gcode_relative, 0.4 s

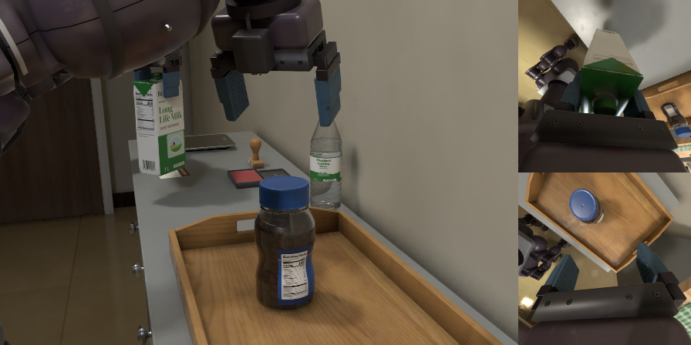R 665 -472 292, 22 25 -94, 77 -64 1, 94. L 580 141 239, -1 0 -100, 71 -70 -1, 60. Camera 505 -1011 380, 23 93 -27, 97 -25 -2

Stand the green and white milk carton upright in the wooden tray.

T1 G91 G1 X0.1 Y0.0 Z0.0
T2 G91 G1 X17.6 Y-89.3 Z15.6 A-0.1 B-0.2 C-5.7 S50.1
